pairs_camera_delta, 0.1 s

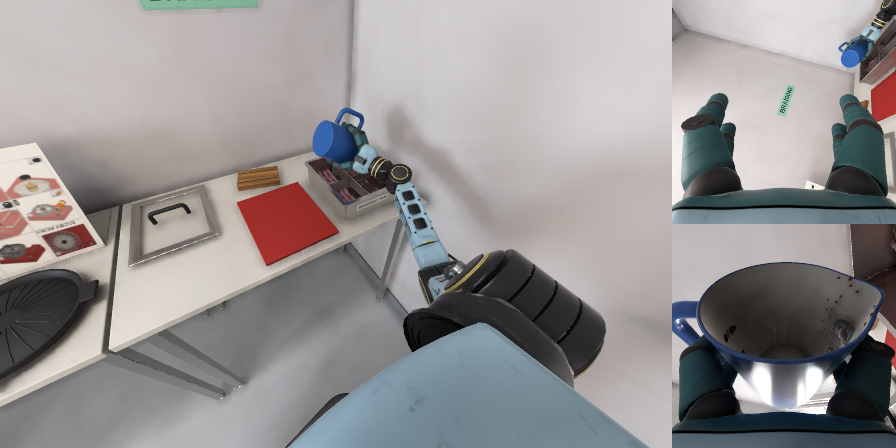R 17 -254 713, -72 -59 36, -40 79 47, 101, tips 18 -57 131, 19 60 130, -19 59 131, -19 -56 132. L -388 13 96, 40 -80 46, 28 58 77, 112, tips 19 66 131, 19 -66 131, -19 -66 131, -19 66 131. Base. Camera 534, 0 -69 -72

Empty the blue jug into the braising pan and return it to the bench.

R: position x=+0 y=+0 z=-1 grip=-15 thumb thumb_x=+0 thumb_y=+28 thumb_z=+1 index index_x=+0 index_y=-48 index_z=-1 middle middle_x=+0 middle_y=-46 middle_z=-2 ring ring_x=+0 ring_y=+45 ring_z=-4 | L: position x=+0 y=+0 z=+0 rotation rx=+0.1 ry=+0.0 rz=+0.0 ring ring_x=+0 ring_y=+0 ring_z=-1 | base forward=+0 left=+0 turn_left=+0.0
